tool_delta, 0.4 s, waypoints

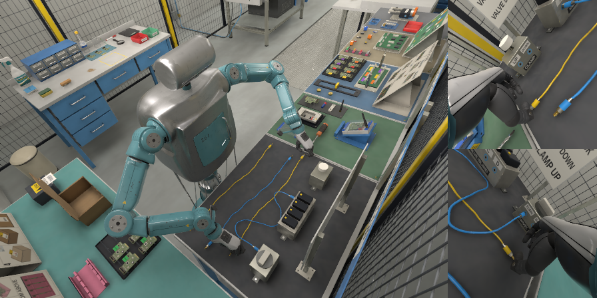R -96 1014 349, -5 100 -7, 89 1 -45, 14, tips 17 26 106, 17 68 108, 7 44 74. L 296 1015 829, 5 100 6, -64 -2 76, 11, tips 18 -29 107, 18 -65 108, 6 -43 74. Base. Camera 1056, -9 74 66, 99 13 0

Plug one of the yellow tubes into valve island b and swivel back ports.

R499496511505503525499t500500500i500500500m500500500 L491504512498501489499t500500500i500500500m500500501
